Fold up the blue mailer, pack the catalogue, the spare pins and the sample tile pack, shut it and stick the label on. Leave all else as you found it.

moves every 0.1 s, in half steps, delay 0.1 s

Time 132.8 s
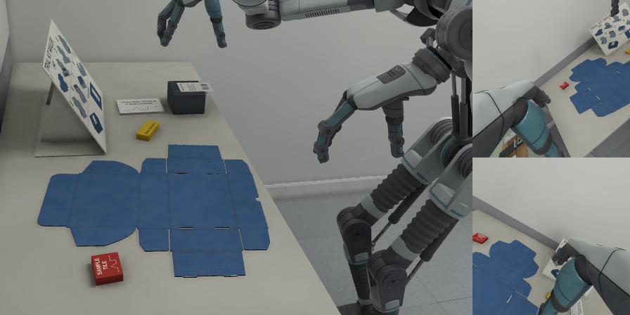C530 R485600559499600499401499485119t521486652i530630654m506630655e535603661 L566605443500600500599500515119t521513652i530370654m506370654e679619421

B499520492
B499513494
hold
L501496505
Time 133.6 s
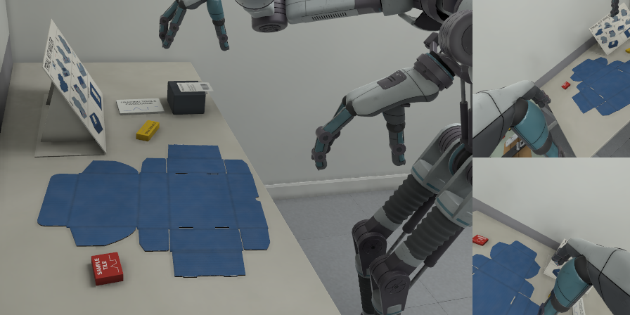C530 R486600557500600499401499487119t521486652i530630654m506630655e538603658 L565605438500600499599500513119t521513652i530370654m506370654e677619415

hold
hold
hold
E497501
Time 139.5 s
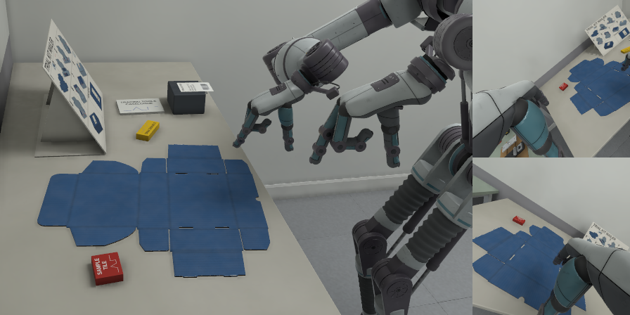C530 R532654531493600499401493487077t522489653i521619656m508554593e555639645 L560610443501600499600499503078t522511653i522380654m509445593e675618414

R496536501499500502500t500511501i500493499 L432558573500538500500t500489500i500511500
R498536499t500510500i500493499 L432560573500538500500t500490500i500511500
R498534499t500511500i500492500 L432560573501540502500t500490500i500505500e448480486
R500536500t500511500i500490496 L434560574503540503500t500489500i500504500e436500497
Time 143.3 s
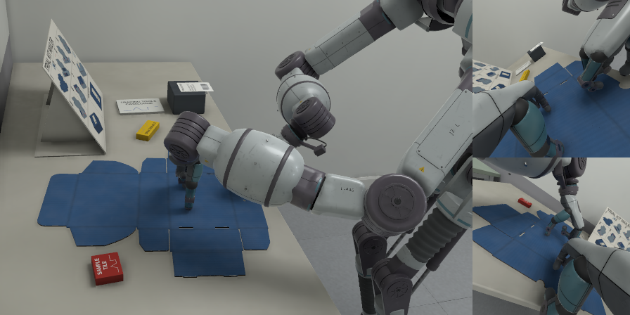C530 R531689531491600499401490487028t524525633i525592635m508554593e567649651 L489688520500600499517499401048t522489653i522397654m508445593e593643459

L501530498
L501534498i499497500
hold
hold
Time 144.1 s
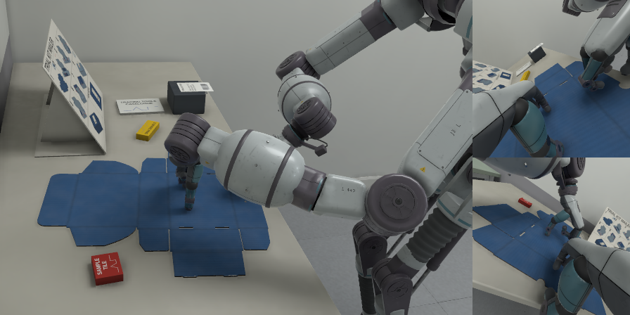C530 R531689531491600499401490487028t524525633i525592635m508554593e567650651 L489689520499600500517500401048t522489653i521397655m508445593e594643459

R496510501 L501544498t500499501i500494501
R494512500 L501546498
R494512500 L501550498i499494500
R492512500e495498503 Li499493500
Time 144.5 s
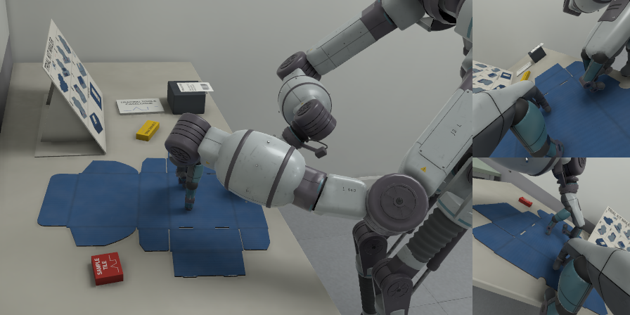C530 R531691531490600498401490487028t524524633i525592635m508554593e568650652 L489688520499600500517500401047t522489653i522397655m508445593e593643459

R492512500
R492510500 Li499492500
R492510500 Lt500499500
R494504498
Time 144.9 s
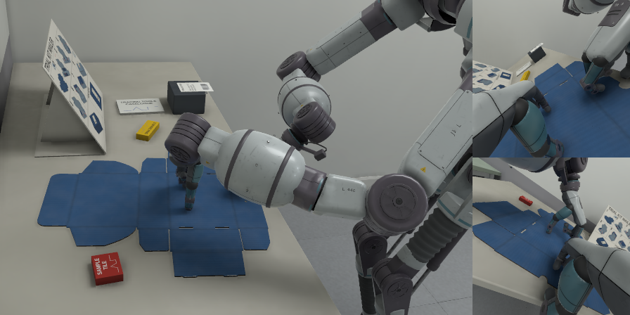C530 R531692532490600498401490487028t524525633i525592635m508554593e568650652 L489688520499600500517500401047t521489654i521397655m508445593e593643459

R492504500 Li500491500
hold
R492504500 Li500491499
Rt500499501
Li499491499
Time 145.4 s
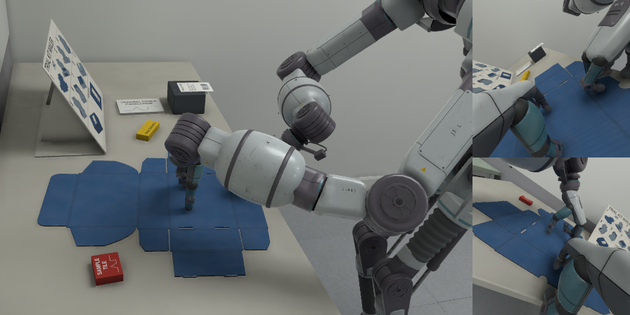C530 R531692532491600498401490487028t524525633i525592635m508554593e568650652 L489689520499600499517500401047t522488653i522396654m508445593e593643459

L500550500t499500500i499491500
R490504499 L500550500499500498500
R486504498
R482506499 Li499490500
R482506499 Lt499500500
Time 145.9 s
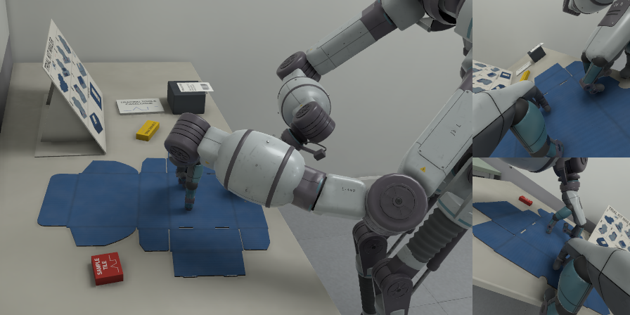C530 R531692531491600499401490487029t524524633i525592635m508554593e567650652 L489689520500600499517500401048t521489653i521396654m508445593e593643459

R484506497t501500501
R484506497
R484506497 L500552500
R484506499 Li499489501
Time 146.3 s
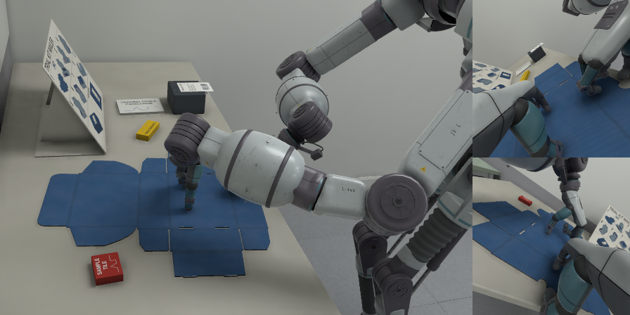C530 R529692531491600499401491487028t524524634i525592635m508554593e567650651 L489689520499600500517500401048t521489653i521396654m508445593e593643459

R484506499
R484506499
R486508498t500500499 Lt499501501
R494506500 Lt500499501i500490499
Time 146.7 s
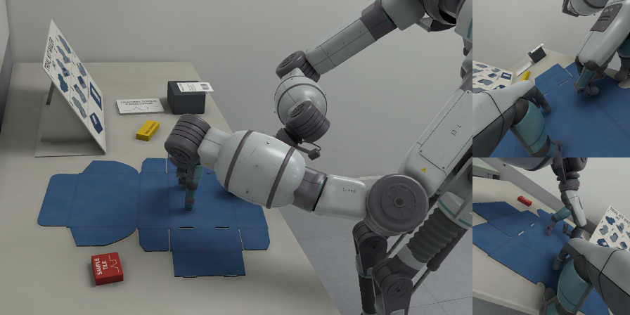C530 R528692531491600499401491487029t525523634i525592635m508554593e566649651 L489688520499600501517501401047t521488653i521396656m508445593e593643459

Rt500501499 Lt500494500i500500499m500500498
Rt499501499 Lt500488499i501507499m500501496
Rt499501500 Lt500485499i501512499
Lm500500496
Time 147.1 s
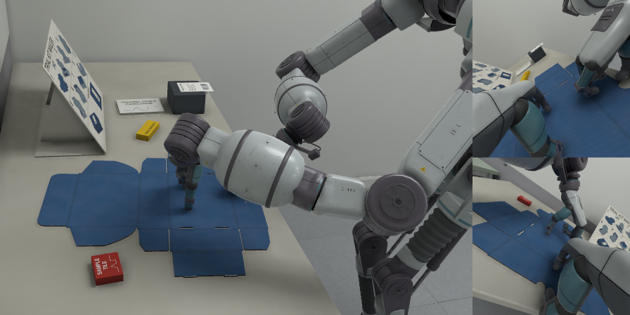C530 R528692531490600498401490487029t525523633i525592635m508554593e567650651 L489689520500600500517500401048t522489653i522397654m509446591e593643459

Lm500500496
R492506500 Lt500487500i501508500m500500496
R488506498 Lt500492500i500504500m500500496
R484506497t499501499 Lt500494501i500502501m500500496
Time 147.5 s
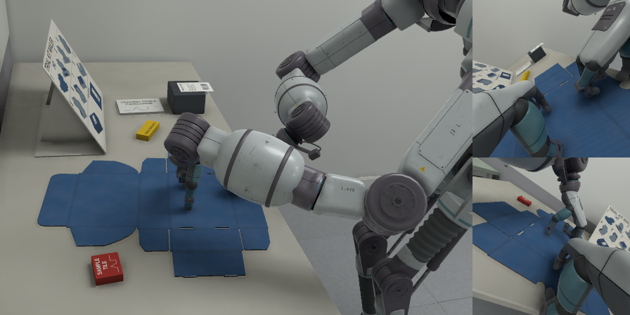C530 R528692531490600498401490487029t525524634i525592635m508554593e567650651 L489689520499600500517500401046t521488653i522398654m509446586e593643459

R480504496 Lt500496501i500500501m500500496
R476504495502500501500t499502499 L499554496t500497500i500499501m500499498
R476496497t499504498 L499556496t500498500m500500502
R478486497 Lt500499500i500498500m500500504
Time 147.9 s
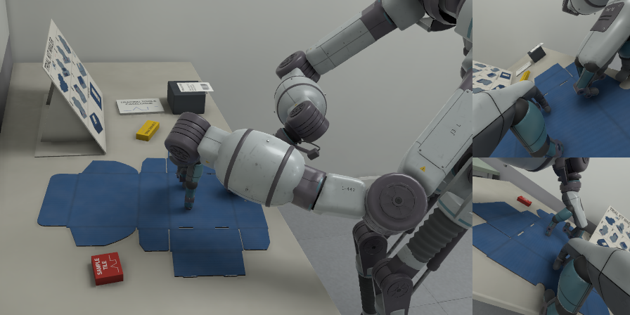C530 R527691531490600499401490487032t524521635i525592635m508554593e566649650 L489689520499600499517500401046t521488653i521398654m509445582e593643459

R476476497t499506497 Li500497500m500500505
R472472496t499507496 Lm500500504
R466468494e478480496 Lt501500500m500500504
R460466494t500508495 Li501497501
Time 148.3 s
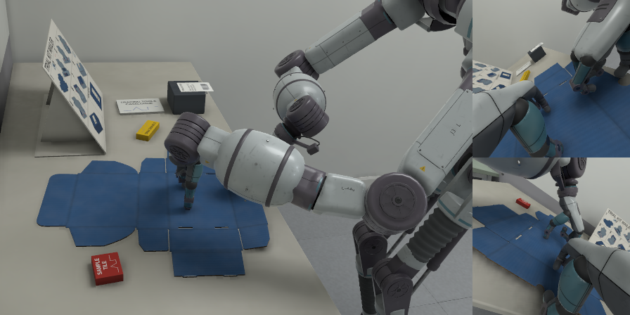C530 R526686531490600499401490487032t524520636i525592635m508554593e564647650 L489689520499600499517499401046t520488653i521398654m509446588e593643459

R452466494t500509494 Lm500500502
R450474493t501509494 L505556497m500500502
R456488493500500500500t501509494 L505558497
L505560497
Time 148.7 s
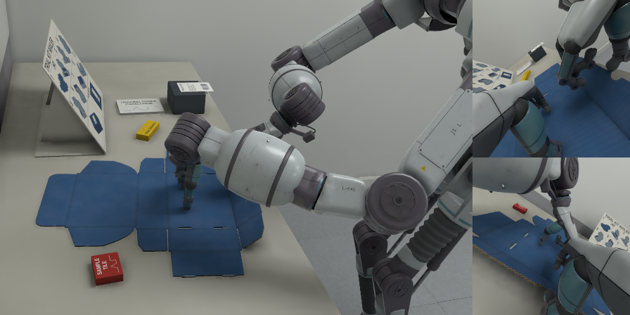C530 R520678530490600499401490487026t523526631i525592635m508554593e560644648 L489689520498600499517500402046t520488652i520397654m509446590e593643459

R482514497
Rt502500502
hold
R490516499t502497504 Lm500500501
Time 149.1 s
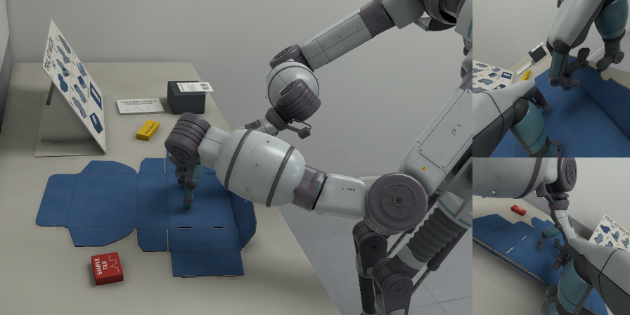C530 R519677530490600499401490487022t523530628i525592635m508554593e560644648 L488689520498600500517500402046t520488652i520398654m509446591e593643459

R516518503
R546524508t501496505e517516512
R552530522t500497503e523516528
R538530541e526510546 L505558497
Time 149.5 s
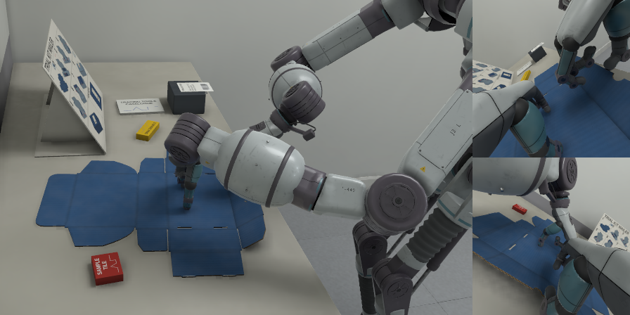C530 R526680531490600499401490487026t525526633i525592635m508554593e563646651 L488689520499600500517500401046t520488652i521398654m508446592e593643459

R514538558t499498500e527504563 L505556497
R494542567e527496571
R484544573e527490575
R483544568e526488573
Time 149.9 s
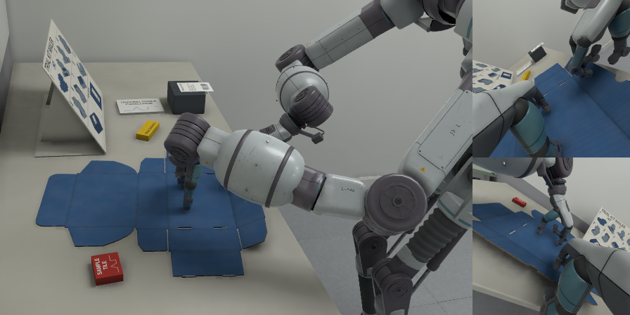C530 R529686543490599499401490487028t524524633i525592635m508554593e569646665 L488689520499600500517500401046t520488652i521398654m508446592e593643459

R474532544
R460514515
R449490495497500497500
R445470489494500498500
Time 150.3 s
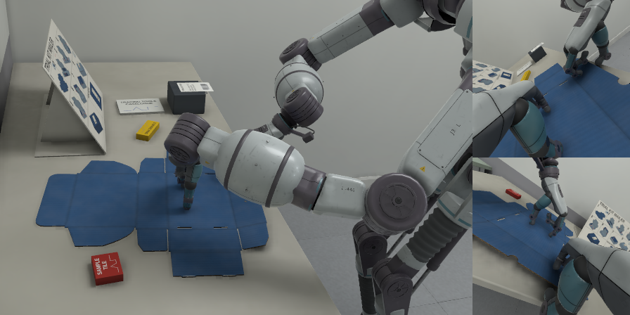C530 R524691551490599499401490487029t524524633i525592635m508554593e569644670 L488689520499600500517500401046t520488652i521398654m508446592e593643459

R444458493490500497500e478476504
R442456493490500499500e478474504
R433464492490500499500t500501500e479476502
R426478490489500497500e482482499
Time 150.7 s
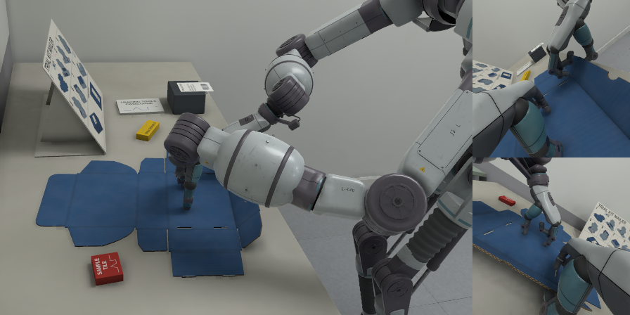C530 R514682549491599493401490487030t524523634i525592635m508554593e565639671 L488689520499600500517500401046t520488652i521398654m508446592e593643459

R421498491489500497500e487488496
R419512490490500499500t500502499e490492493
R430524491
R444528493t500503499
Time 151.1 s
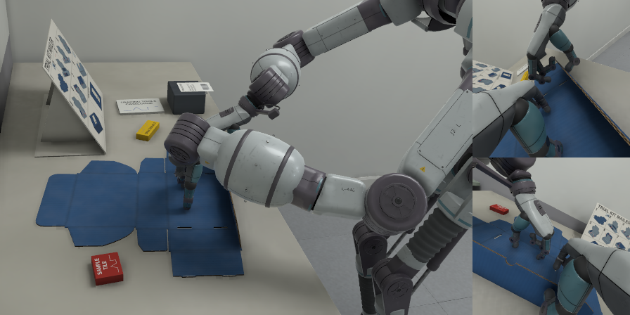C530 R500680547492599486401490488030t524523634i525592635m508554593e562637669 L488689520499600500517500401046t520488652i520398654m508446592e593643459

R466522496498502499500
hold
R506498506t500503499
R528484517
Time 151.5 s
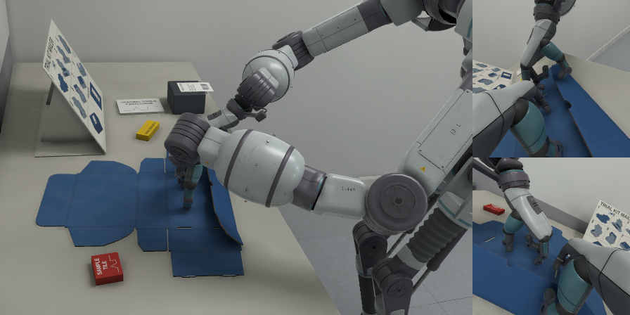C530 R496682547492599485401491489029t525524634i525592635m508554593e563637669 L488689520498600500517500401046t520488652i520398654m508446592e593643459

R547474531t499502499e516490545
R556474544
R538484533
R514498515t499500500
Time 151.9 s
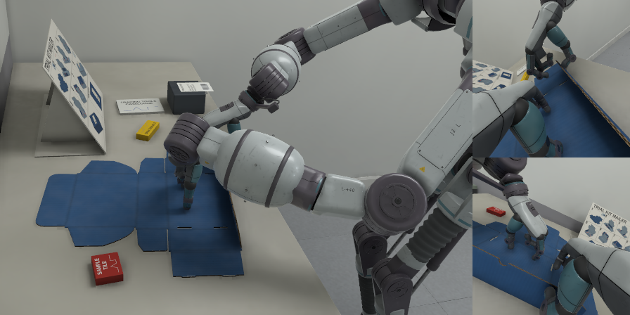C530 R506676554491598485401489489026t524526633i525592635m508554593e566636678 L488689520499600500517500401046t520488652i521398654m508446592e593643459

Rt499499500
hold
hold
Rt500499500
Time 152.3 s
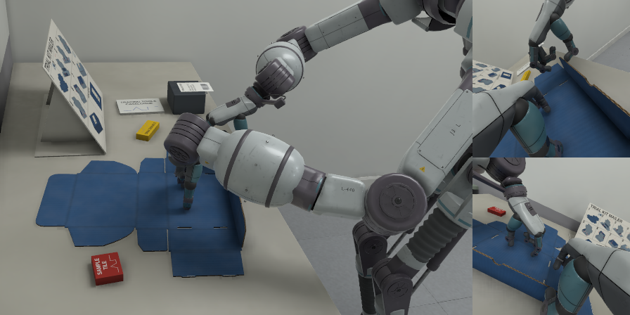C530 R507675554492599485401490489027t523525633i525592635m508554593e566636678 L488689520499600500517500401046t520488652i521398654m508446592e593643459

R492508498
R490510497
R490512497
hold
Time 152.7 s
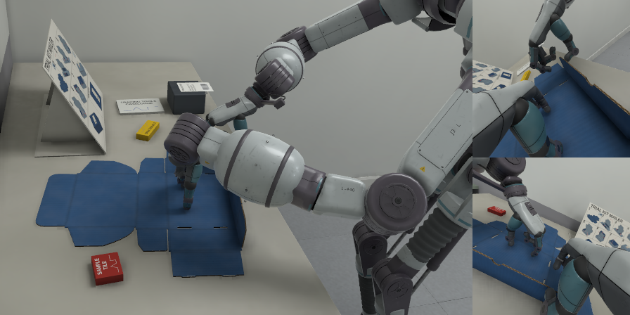C530 R506676554492599485401490489028t523524633i525592635m508554593e566636678 L488689520499600500517500401046t520488652i521398654m508446592e593643459

Rt501500501
hold
hold
R505478510t498497505i499503504
R518454522t497492512i498505509
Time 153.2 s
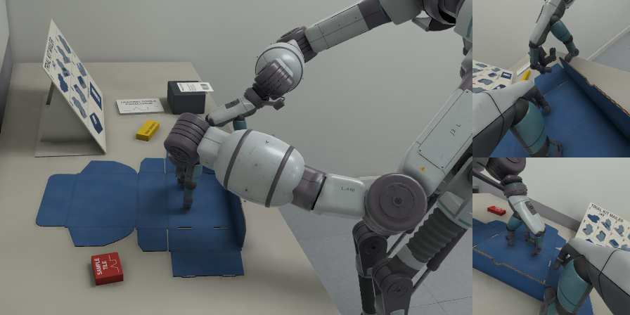C530 R506676554492599485401490489029t524524634i525592635m508554593e567636678 L488689520499600500517500401046t520488652i521398654m508446592e593643459

R532446533499500502500t496487516i498506513e507476540
R543464536498500501500t498490514i498510515e517482547
R555490533496500505500t502493508i499508510e533496550
R562516531494502506500t502496504e550510549
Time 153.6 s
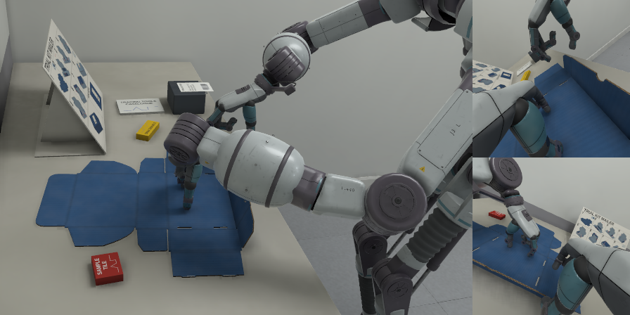C530 R515666561490598484401488489047t521511651i522603652m508554593e570632687 L488689520499600500517500401046t520488652i521398654m508446592e593643459

R567530529493502508500t502497501i500502501e559516547
R567534529493502508500t502499500e563516546
R567536529493502510500t501500500e564514545
R561534527493502508500t498501500
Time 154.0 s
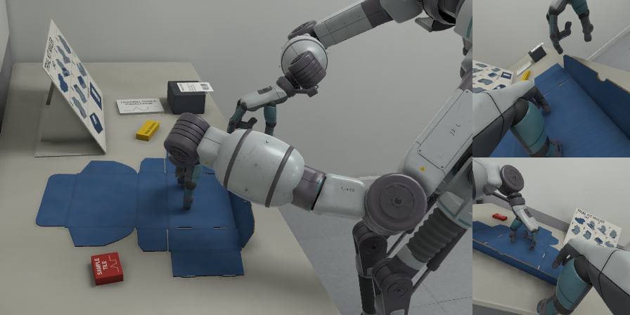C530 R529671567483596479402480491052t524508653i521607654m508554593e583635697 L488689520499600500517500401046t520488652i521398654m508446592e593643459

R539524516496500505500
hold
hold
R492506498
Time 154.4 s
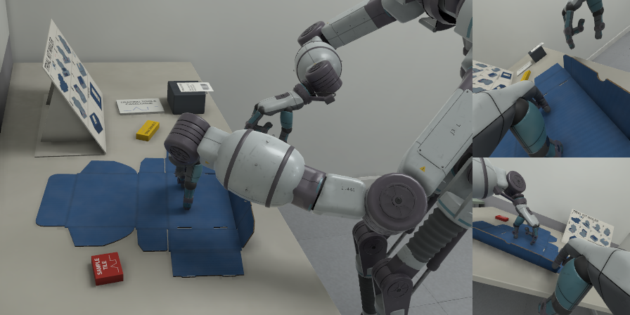C530 R536674570478595477403476492051t521509653i521607654m508554593e588636700 L488689520499600500517500401046t520488652i521398654m508446592e593643459

hold
hold
R492532500
R485556502
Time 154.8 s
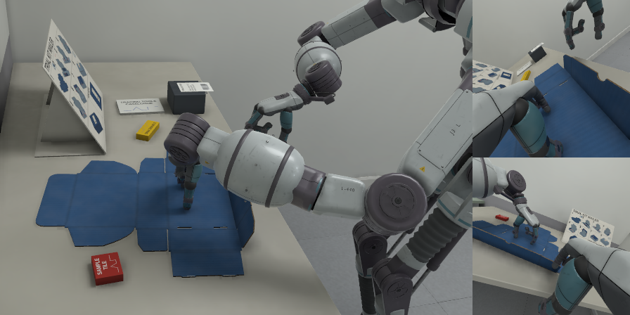C530 R536675570479595477403476492051t521509653i521607654m508554593e588637700 L488689520499600500517500401046t520488652i521398654m508446592e593643459

R474556503
R461530505e495494503
R447504503e479484500
R435488499499500498500e470480497
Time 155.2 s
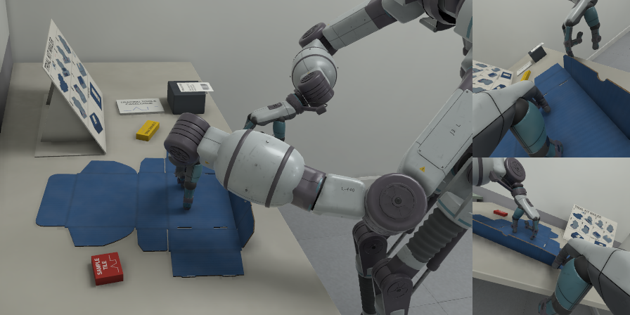C530 R530682571479595477403477492051t521509653i521607654m508554593e588636700 L488689520499600500517500401046t520488652i521398654m508446592e593643459

R430480491500500492500e460482486
R431480479502498488500e451484475
R440478463503496484500e443488460
R455478449502496480500e439492448
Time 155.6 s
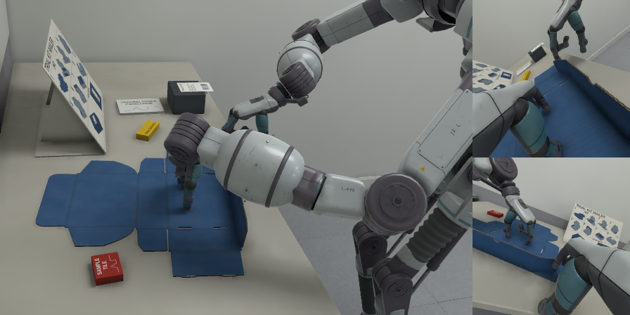C530 R518677568486596478402483490050t521509653i521606654m508554593e579633696 L488689520499600500517500401046t520488652i520398654m508446592e593643459

R470476441503496478500e439496440
R486480435504496480500e445500435
R503488434503496484500e457508437
R515496436502496488500e468514440
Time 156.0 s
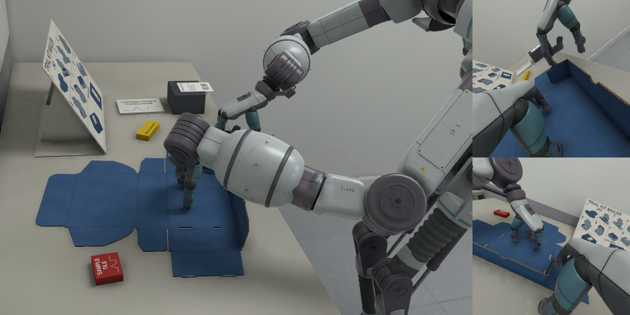C530 R516672555499598479401497488050t521509653i521606654m508554593e568633683 L488689520499600500517500401046t520488652i521398654m508446592e593643459

R528508442500498492500i500501501e482522449
R534514450
R534520464
R528518477
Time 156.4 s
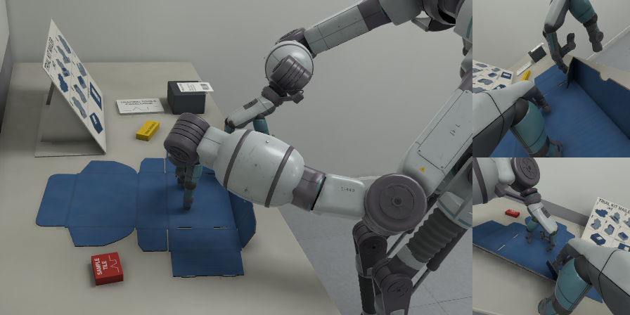C530 R524673545503598479401500487051t521509653i521608655m508554593e566638674 L488689520499600500517500401046t520488652i521398654m508446592e593643459

R526520485i501499500
R526522489
R521522492i501498499
R511516493
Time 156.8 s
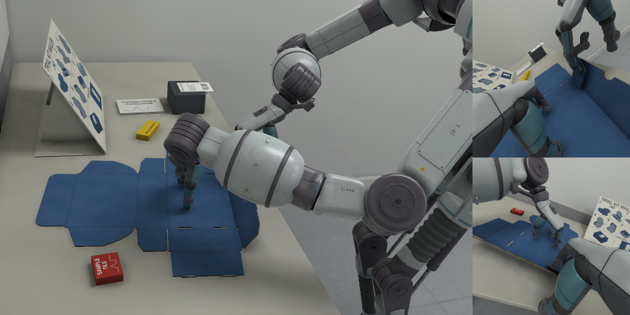C530 R530677543502598479401500487051t521509653i522608655m508554593e568641673 L488689520499600500517500401046t520488652i521398654m508446592e593643459

R501510496
R492504500i500499500
R464490508501502498500e486482506
R437478521501506498500e479470513
